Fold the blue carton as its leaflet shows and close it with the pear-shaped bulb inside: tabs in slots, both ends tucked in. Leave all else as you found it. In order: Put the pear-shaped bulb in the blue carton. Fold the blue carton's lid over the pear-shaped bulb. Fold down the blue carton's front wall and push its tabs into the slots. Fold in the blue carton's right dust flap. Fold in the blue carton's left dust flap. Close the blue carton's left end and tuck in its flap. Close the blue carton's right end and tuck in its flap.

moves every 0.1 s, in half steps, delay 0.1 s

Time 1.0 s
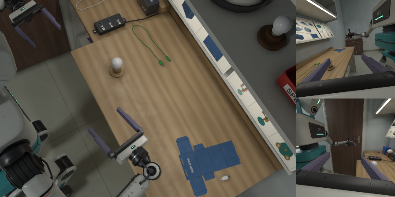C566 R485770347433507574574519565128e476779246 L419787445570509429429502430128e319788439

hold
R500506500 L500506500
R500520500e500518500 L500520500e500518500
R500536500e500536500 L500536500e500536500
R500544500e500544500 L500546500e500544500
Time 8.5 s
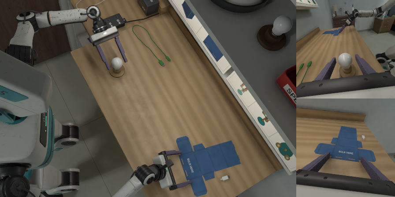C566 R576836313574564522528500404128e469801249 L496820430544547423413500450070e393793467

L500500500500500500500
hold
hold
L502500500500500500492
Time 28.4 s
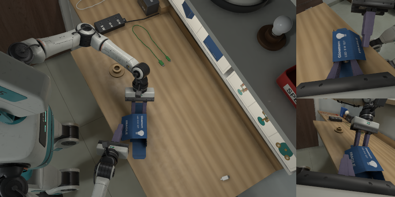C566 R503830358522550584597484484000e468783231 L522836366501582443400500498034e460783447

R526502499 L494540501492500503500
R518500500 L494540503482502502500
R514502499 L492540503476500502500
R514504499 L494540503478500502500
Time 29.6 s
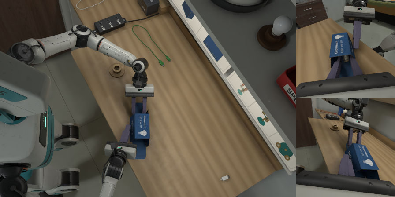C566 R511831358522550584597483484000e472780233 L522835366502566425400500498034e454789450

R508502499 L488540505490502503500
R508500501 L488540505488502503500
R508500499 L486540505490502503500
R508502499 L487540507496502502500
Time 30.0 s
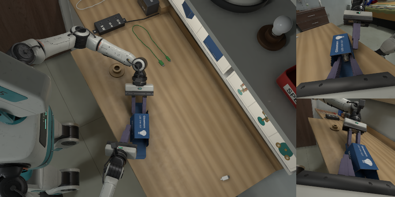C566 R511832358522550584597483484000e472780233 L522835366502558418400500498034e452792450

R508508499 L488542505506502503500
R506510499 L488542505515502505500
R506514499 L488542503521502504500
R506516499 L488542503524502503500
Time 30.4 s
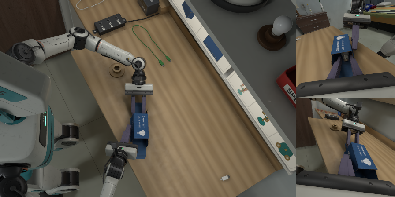C566 R512832358522550584597483484000e472780234 L522835366502554416400500498034e451793450

R508518499 L490542501524502503500
R508518499 L490542501523502504500
R508520499 L490542501521500504500
L490542501517500504500
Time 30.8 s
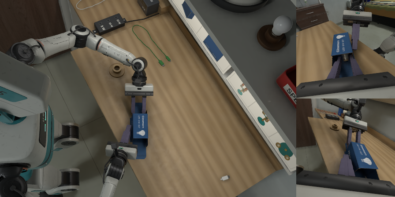C566 R512833358522549584597483484000e472780234 L522835366502564423400501498034e453789450

hold
hold
hold
R508510497
hold
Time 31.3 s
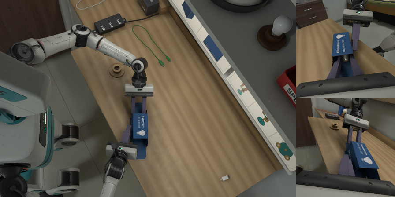C566 R512834359522549584597483484000e472780234 L522835366502566425400500497034e453789450

hold
R506504497 L488542501500502504500
R504496498 L488540501490502503500
R504488498 L488540503488502503500
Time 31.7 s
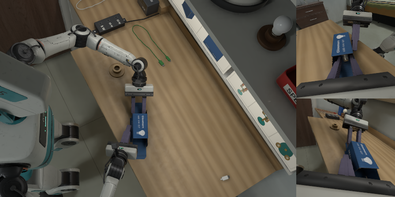C566 R512834358522550584597483484000e472780234 L522835366502560420400500498034e452791450

R504484498 L489540507490502503500
R504492500 L488540505498502502500
R506502501 L490542505
R506508501 L490542505515502505500
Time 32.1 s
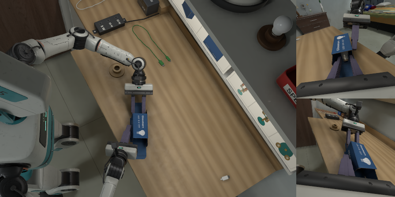C566 R512832358523550584597483484000e472780234 L522835366502553415400500498034e450793450

R504512502 L490542503521500504500
R504514502 L488542503523500504500
R506514501 L488542503523502504500
R506514501 L488542503523502504500
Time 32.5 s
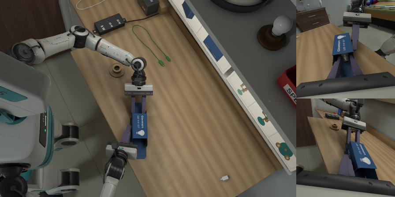C566 R512833358523550584597483484000e472780234 L522835366503560420400501497033e451792450

R506514499e502500504 L488542503523502504500
R506512499e502498504 L488542503
Re502500502 L488542503513502505500
hold
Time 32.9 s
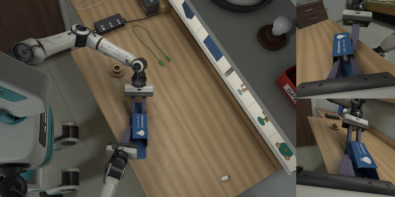C566 R512834358522549584597483484000e472780234 L522835366503565424400501497033e453789450

hold
hold
R496498466495500511514e492474477
R489488431492498521510e473466453
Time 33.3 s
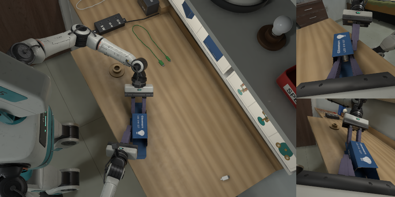C566 R512834358522550584597484484000e472780234 L522835366502566425400501497034e453789450

R489484415492496523500
R497494412490494521526
R507498431490492515500
R514500456493492507535
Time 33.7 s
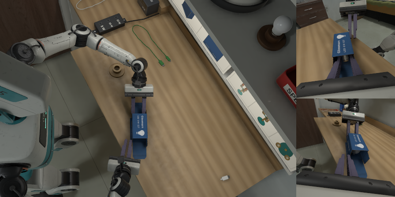C566 R511832337510559580599499488010e464773223 L522835366502566425400501497034e453789450

R519500474492492503500
R522500482494492503533
R522500484494492503500
R522502484494492501508
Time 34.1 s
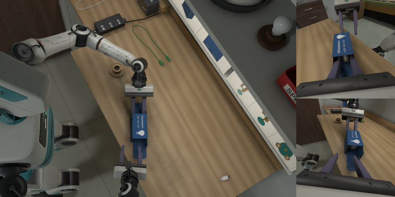C566 R515831332504563578600500494062e465773224 L522835366502566425400500497034e453789450

R525500489496492500500
R527502493498494500500
R530502497498494500500
R532502501
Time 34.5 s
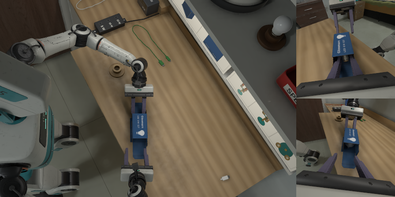C566 R521831330500565576600500500070e469774227 L522835366502566425400501497034e453789450

R528502517498498500500
R518502534500498500503
R493504531500498500500
R469504515
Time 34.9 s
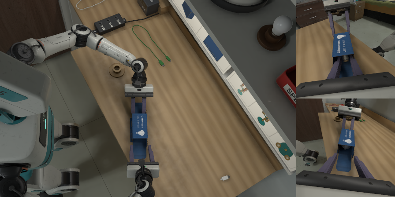C566 R524831335499565576600500502070e472774232 L522835366502566425400500497034e453789450

R465502516
R468502525
R479502530
R489502531
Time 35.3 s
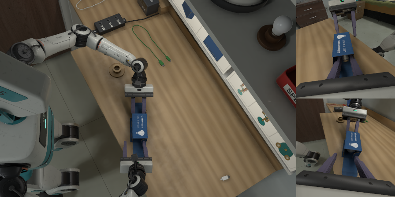C566 R517831340499565576600500501073e472774231 L522835366502566425400500497034e453789450

R505502528
R518502522
R517502512
R508502503500500500512e504494504
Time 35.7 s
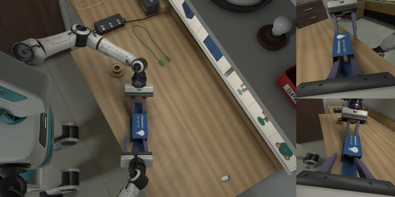C566 R519831344499565576600500502073e474775234 L522835366502566425400500497034e453789450

R499500476
R495500448500500500514
R503502455
R518500484500500502517
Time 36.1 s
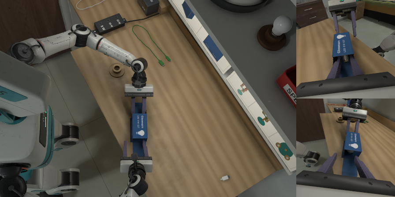C566 R518831338499565576600500502076e472773231 L522835366502566425400501497034e453789450

R526502499
R526502503500500500500
R522504522
R513510547500500500496
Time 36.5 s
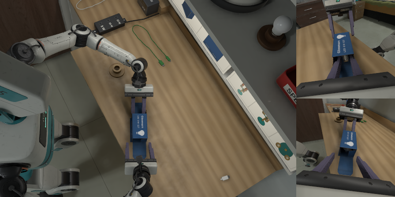C566 R523830337499565576600500502090e473774232 L522835366502566425400500497034e453789450

R507514566
R502514576
R500510556
hold
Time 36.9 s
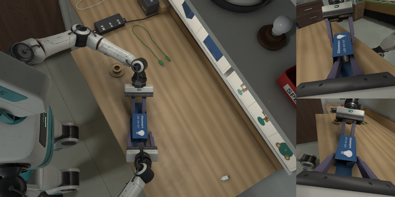C566 R523833353498565576600500502086e480776243 L522835366502566425400500497034e453789450

hold
R502502500500500500476
hold
hold
